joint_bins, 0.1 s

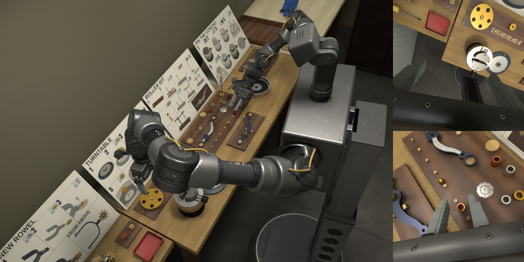R joints 71 70 -117 100 -13 8 -121, 470 -386 918, 37 53 -77, 82 -57 0, 34. L joints 128 33 -128 95 -72 30 147, 549 315 1230, 0 0 -100, 0 -100 0, 110. Torso joints 878. Base. Camera 34 868 2261, 32 -58 -75, -93 -36 -12

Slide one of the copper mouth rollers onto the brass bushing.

124 125 128 125 131 128 127 79 128 128 128 128 128 128 128 255 128 128 128 128
